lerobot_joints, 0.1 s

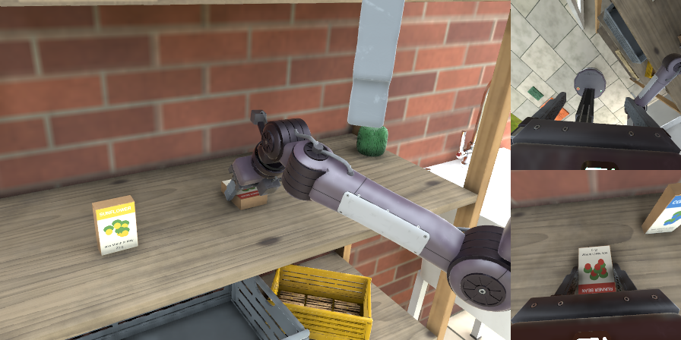R joints 18 14 14 88 31 -71 -2, 589 -524 19, 45 -45 -77, -71 -71 0, 61. L joints 169 -2 -126 95 -30 75 -156, 371 -65 373, 0 0 -100, 0 -100 0, 110. Torso joints 892. Camera 371 262 450, 22 -88 -43, -96 -26 4
{"right_j1.pos": 17.6, "right_j2.pos": 14.4, "right_j3.pos": 13.7, "right_j4.pos": 88.2, "right_j5.pos": 31.1, "right_j6.pos": -70.7, "right_j7.pos": -2.2, "right_grip.pos": 55, "left_j1.pos": 169.4, "left_j2.pos": -2.3, "left_j3.pos": -126.1, "left_j4.pos": 94.5, "left_j5.pos": -30.3, "left_j6.pos": 75.4, "left_j7.pos": -155.9, "left_grip.pos": 100, "t1.pos": 892.1}

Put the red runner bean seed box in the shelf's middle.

{"right_j1.pos": 17.5, "right_j2.pos": 14.3, "right_j3.pos": 13.7, "right_j4.pos": 88.1, "right_j5.pos": 31.1, "right_j6.pos": -70.6, "right_j7.pos": -2.3, "right_grip.pos": 70, "left_j1.pos": 169.4, "left_j2.pos": -2.3, "left_j3.pos": -126.0, "left_j4.pos": 94.5, "left_j5.pos": -30.4, "left_j6.pos": 75.5, "left_j7.pos": -155.9, "left_grip.pos": 100, "t1.pos": 892.0}
